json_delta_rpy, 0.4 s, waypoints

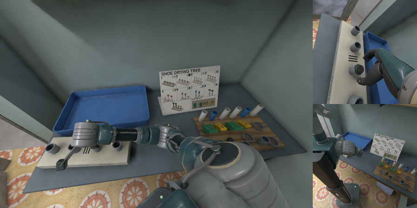R 482 69 949, 7 -12 -99, 89 46 0, 66, tips 15 6 124, 24 88 125, 7 87 125, -10 41 66, -21 39 59. Base. Head -37 48. Camera 116 -49 1476, 53 -40 -75, -60 -80 0

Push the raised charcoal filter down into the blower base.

{"arm": {"position": {"x": 31.0, "y": 15.4, "z": 0.0}, "rotation": {"roll": 6.8, "pitch": 3.2, "yaw": 0.2}, "thumb": {"thumb_x": 0.1, "thumb_y": 0.1, "thumb_z": 0.0}, "index": {"index_x": 0.0, "index_y": -0.2, "index_z": 0.0}, "middle": {"middle_x": 0.0, "middle_y": 0.2, "middle_z": 0.0}, "ring": {"ring_x": 0.0, "ring_y": 0.1, "ring_z": -0.4}, "little": {"little_x": 0.6, "little_y": -0.4, "little_z": 0.4}}, "base": {"forward": -0.8, "left": -0.2, "turn_left": 0.0}, "head": {"pan": 0.3, "tilt": 0.0}}
